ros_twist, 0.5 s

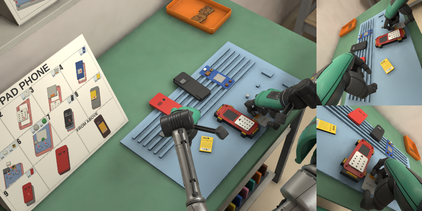R 314 -40 6, 0 0 -100, 100 -4 0, 24, tips 16 20 106, 16 74 107, 6 43 71, -10 41 63, -21 39 57. L 406 192 90, 0 0 -100, -42 91 0, 15, tips 16 -25 124, 15 -68 126, 6 -43 74, -10 -40 66, -21 -39 60. Base. Camera -29 835 1180, 41 -48 -78, -77 -64 -1

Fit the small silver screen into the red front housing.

right_twist: {linear: {x: 0.000, y: 0.000, z: 0.021}, angular: {x: 0.00, y: 0.00, z: 0.00}}
right_gripper: {position: 0.009}
right_thumb: {thumb_x: 0.000, thumb_y: 0.000, thumb_z: 0.000}
right_index: {index_x: 0.001, index_y: -0.002, index_z: -0.001}
right_middle: {middle_x: 0.000, middle_y: 0.002, middle_z: -0.007}
right_ring: {ring_x: -0.001, ring_y: 0.001, ring_z: -0.005}
right_little: {little_x: -0.001, little_y: 0.002, little_z: -0.004}
left_twist: {linear: {x: 0.000, y: 0.000, z: 0.000}, angular: {x: 0.00, y: 0.00, z: 0.00}}
left_gripper: {position: 0.015}
left_thumb: {thumb_x: 0.000, thumb_y: 0.000, thumb_z: 0.000}
left_index: {index_x: 0.000, index_y: 0.000, index_z: 0.000}
left_middle: {middle_x: 0.000, middle_y: 0.000, middle_z: 0.000}
left_ring: {ring_x: 0.000, ring_y: 0.000, ring_z: 0.000}
left_little: {little_x: 0.000, little_y: 0.000, little_z: 0.000}
cmd_vel: {linear: {x: 0.000, y: 0.000}, angular: {z: 0.000}}
